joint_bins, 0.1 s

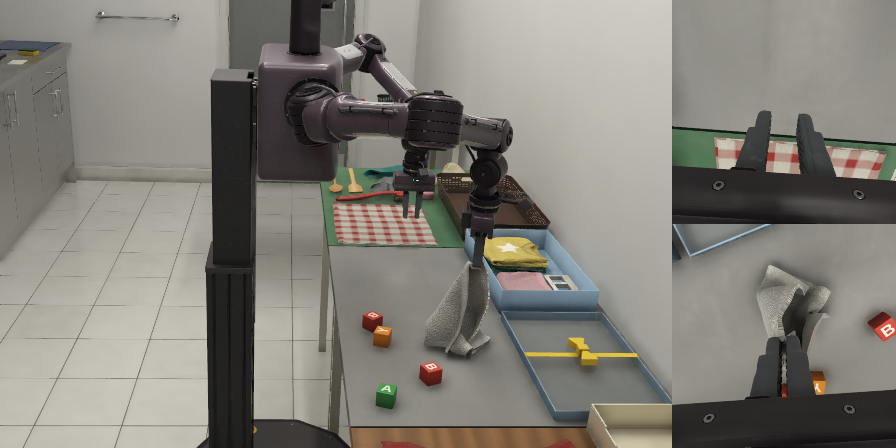R joints 106 50 -116 111 -74 5 -16, 444 -221 1013, 0 1 -100, -24 -97 -1, 4. L joints 100 59 -124 121 -66 -8 59, 370 248 942, 0 0 -100, -100 0 0, 22. Torso joints 826. Base. Camera 14 -1778 1705, 7 93 -37, 100 -6 4

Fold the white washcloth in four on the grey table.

139 125 124 132 127 136 146 13 128 128 128 128 128 128 128 50 127 128 128 128
